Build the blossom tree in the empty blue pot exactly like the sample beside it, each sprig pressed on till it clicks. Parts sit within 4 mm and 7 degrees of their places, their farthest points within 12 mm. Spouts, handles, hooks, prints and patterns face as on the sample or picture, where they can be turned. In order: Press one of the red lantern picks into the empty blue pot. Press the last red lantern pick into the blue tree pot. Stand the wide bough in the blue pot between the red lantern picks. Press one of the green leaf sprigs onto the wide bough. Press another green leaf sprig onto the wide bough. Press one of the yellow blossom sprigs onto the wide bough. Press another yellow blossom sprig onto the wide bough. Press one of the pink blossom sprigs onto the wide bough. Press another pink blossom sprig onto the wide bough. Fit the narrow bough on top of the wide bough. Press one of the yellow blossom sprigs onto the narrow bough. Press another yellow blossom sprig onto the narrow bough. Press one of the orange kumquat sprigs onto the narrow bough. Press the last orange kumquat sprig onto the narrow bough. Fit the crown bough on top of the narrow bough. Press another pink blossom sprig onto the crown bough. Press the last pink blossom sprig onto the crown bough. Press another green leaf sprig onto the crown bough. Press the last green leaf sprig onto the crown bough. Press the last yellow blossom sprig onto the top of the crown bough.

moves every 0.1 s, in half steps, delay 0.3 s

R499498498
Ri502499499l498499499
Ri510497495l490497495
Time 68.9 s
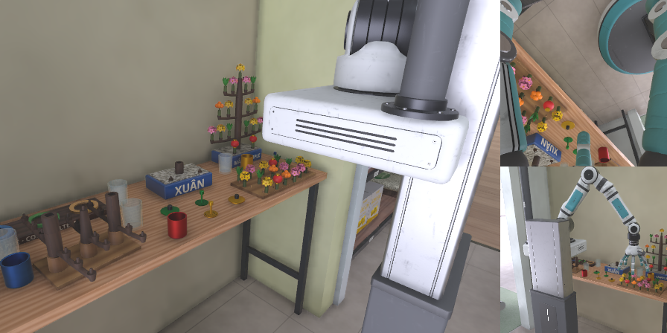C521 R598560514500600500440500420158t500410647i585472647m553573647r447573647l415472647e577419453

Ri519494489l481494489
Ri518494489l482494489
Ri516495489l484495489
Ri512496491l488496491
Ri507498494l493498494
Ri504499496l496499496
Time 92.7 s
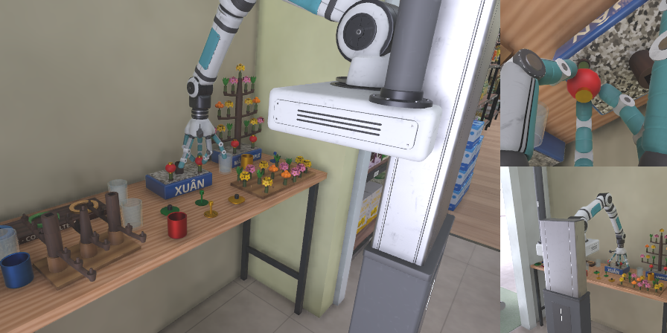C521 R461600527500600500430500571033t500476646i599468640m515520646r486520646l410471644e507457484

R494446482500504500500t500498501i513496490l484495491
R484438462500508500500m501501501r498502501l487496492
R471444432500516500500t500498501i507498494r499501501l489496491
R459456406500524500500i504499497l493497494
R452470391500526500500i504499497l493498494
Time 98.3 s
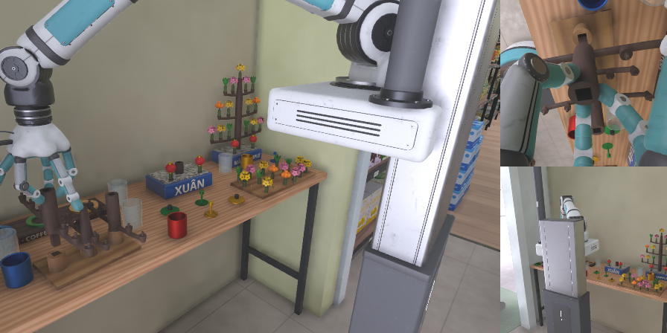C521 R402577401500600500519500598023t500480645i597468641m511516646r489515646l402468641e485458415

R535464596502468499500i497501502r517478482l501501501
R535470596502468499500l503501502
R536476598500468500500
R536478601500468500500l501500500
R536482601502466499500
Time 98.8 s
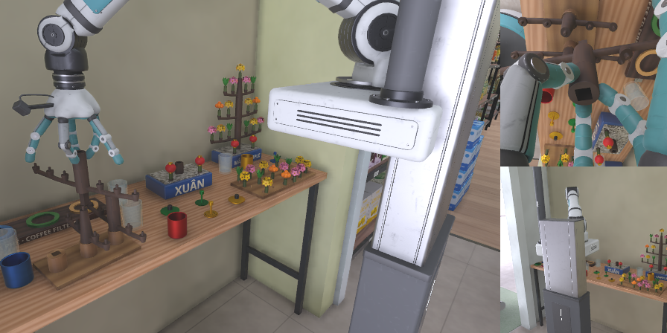C521 R409565422500600500496500600023t500480645i590471644m511516646r489515646l401468640e493443426

R536486601502466499500m484476482l501500500
R538488599500466500500l503501502
R538488599500466500500l505502502
R539492601502468499500
R537494602502468499500
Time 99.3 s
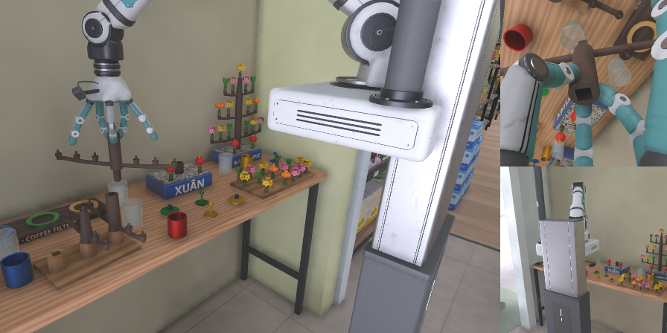C521 R418560449500600500465500594023t500480645i590471645m512516646r489516646l403468641e499435438

R536496601500466500500r516477482l503501501
R538498599500466500500
R539500601501466502500
R537502602501466502500
R536504601502466499500
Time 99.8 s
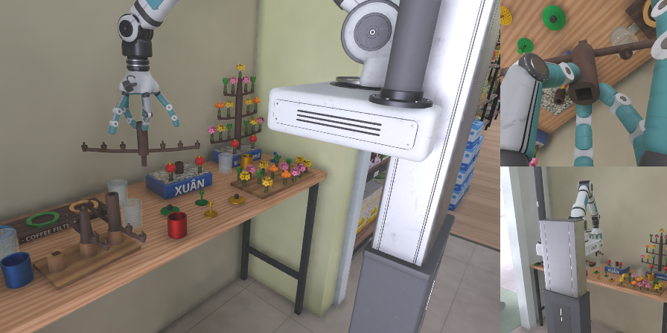C521 R428559480500600499435501576023t500480645i590471645m512516646r489516646l409471644e504433451

R535508599502468499500
R535512596500468500500
R533514590501470502500
R528518574501476502500
R522520556502482499500
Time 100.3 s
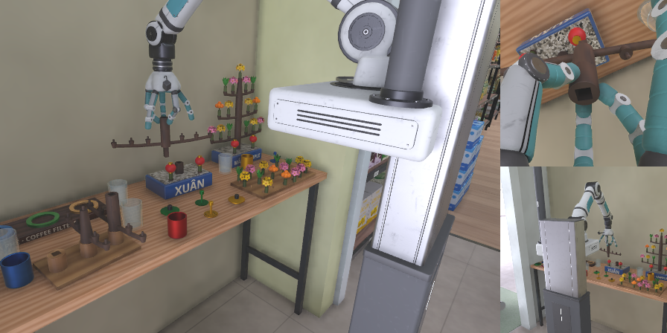C521 R437561507500600499415500553023t500480645i590471645m512516646r489516646l410471644e507436463

R517520535502488499500
R510516517500494500500
R505508506
hold
hold
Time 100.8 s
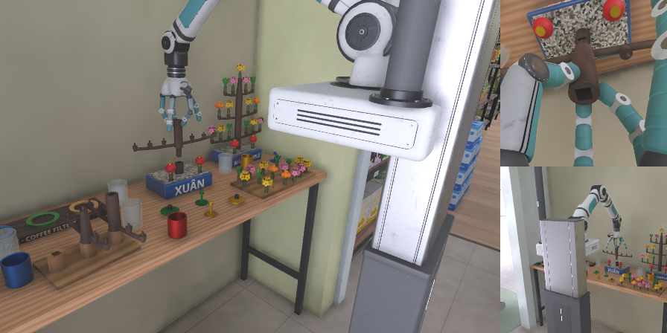C521 R443567523500600499407501536023t500480645i589471645m512516646r489515646l410471644e508442473

hold
R502500499501498502500
R500504500
R500506500500498500500
R501508502
R503510500
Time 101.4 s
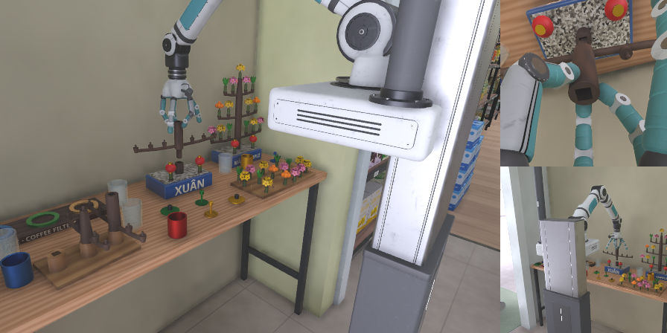C521 R443568523500600500406500535023t500480645i589471645m512516646r489516646l410471644e508443474

R503508500
R502508499
R502508499
R503508500
R503508500
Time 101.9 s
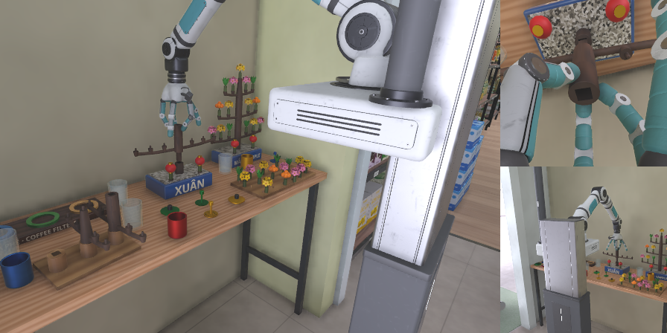C521 R443571523500600500406500535023t500480645i589471645m512516646r489516646l410471644e507445474

R503508500
R503508500
R503512500
R503514500
R504514499
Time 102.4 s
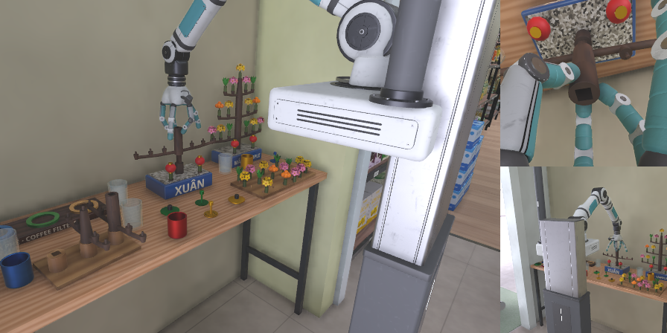C521 R443573523500600500406500535023t500480645i589471645m512516646r489516646l410471645e506446475

R504516499
R504516499
R503516498
R503516498
R504516499
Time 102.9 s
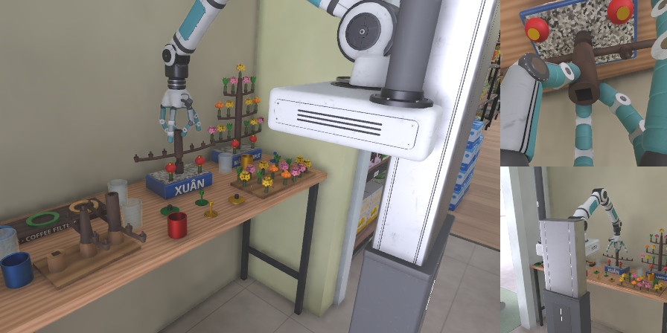C521 R443576524500600500406500535023t500480645i589471645m512516646r489516646l410471645e505448476

R504516499
R504516499
R504516499
R504516499
R504516499
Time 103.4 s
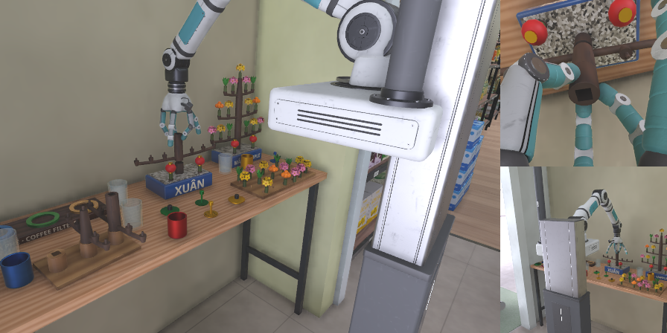C521 R443579524500600500406500535023t500480645i589471645m512516646r489516646l410471645e504450476

R503516498
R503514498
R503518498
R504522499
R501498502500500500500
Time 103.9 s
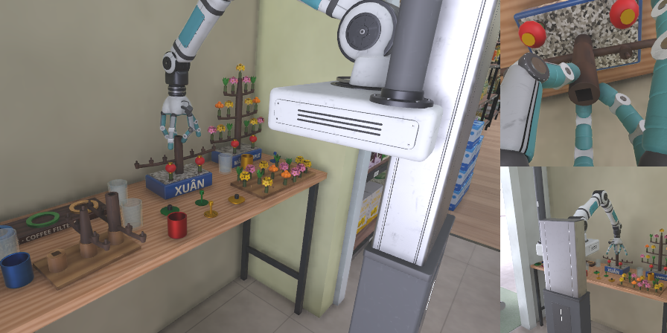C521 R443581524500600500406500535023t500480645i589471645m512516646r489516646l410471645e504451477

R502498499
hold
hold
hold
hold
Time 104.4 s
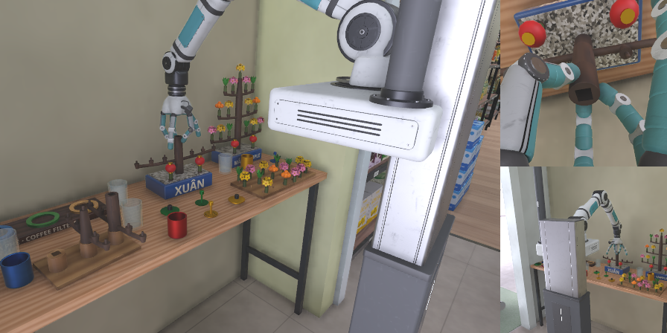C521 R442581524500600500406500535023t500480645i589471645m512516646r489516646l410471645e504451477

R504500499t500525483m485480485r514480485
Rt500511494m493491495r506491495
R503498500t500499500m500499500r500499500
R504496499m501500500r500501500
Rm500501500r500501500
R504496499t500500499m500501499r500501499
Rt500498499i502500499m501502499r499502499l498499499
R502492499t500494500i507498496m504505499r495506499l493498497
